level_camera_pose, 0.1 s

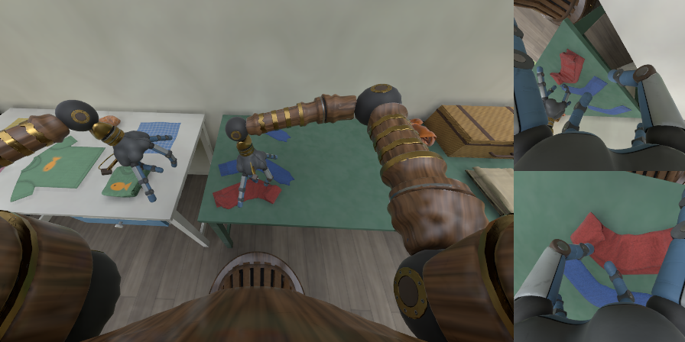R 18 671 391, 30 94 -18, -79 35 51, 35, tips 0 -27 179, 146 0 157, 0 27 179, -146 0 157. L -361 559 392, 43 90 4, -90 43 -8, 51, tips 0 35 179, 146 0 157, 0 -35 179, -146 0 158. Base. Head 0 56. Camera 1547, 0 83 55, 100 0 0
R504668348530594482421535551035t500500500i500500500m500500500r500500500 L410640348543590504410543492051t500500500i500500500m500500500r500500500 B500500500 E500500

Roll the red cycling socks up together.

R506666347519597488418522553035m500501500 Lt500501500m500500499
